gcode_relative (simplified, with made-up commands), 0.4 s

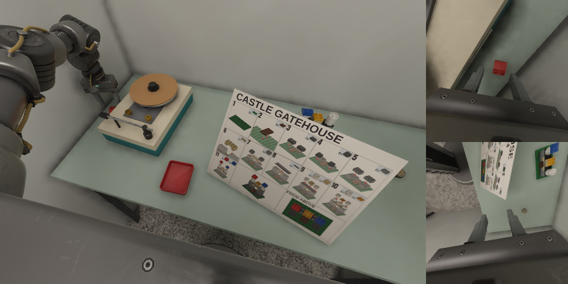R 379 -329 405, 0 0 -100, 100 2 0, 43. L 602 563 55, 0 0 -100, -30 95 0, 55. Base. Camera 120 16 626, 56 13 -82, 23 -97 0

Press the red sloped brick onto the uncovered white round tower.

T2 G91 G1 X-0.4 Y0.5 Z-28.2
